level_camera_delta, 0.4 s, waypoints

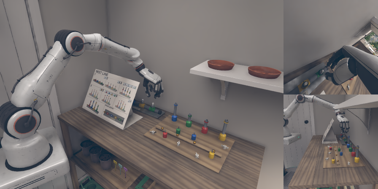R 79 495 1085, 0 100 0, 99 0 -15, 24, tips 21 44 176, 33 89 178, 9 90 178, -14 57 94, -30 56 84. Base. Camera 639, 1 41 91, 100 -2 0

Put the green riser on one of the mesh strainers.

R505511496500500500501t500500500m500500500r500500500l500500500 B500500500
